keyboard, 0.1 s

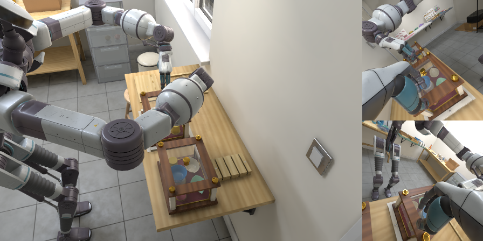R -22 863 948, 1 100 2, -79 -1 61, 26, tips 22 35 153, 34 81 154, 9 82 154. L -79 872 1174, 0 100 -1, -20 1 98, 28, tips 21 -34 153, 33 -82 155, 9 -82 155. Base. Camera 1067, 1 70 72, 100 -1 0

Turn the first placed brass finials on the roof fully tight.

R> d8 f1 w3 q6 L> d9 r1 w2 e1 x1
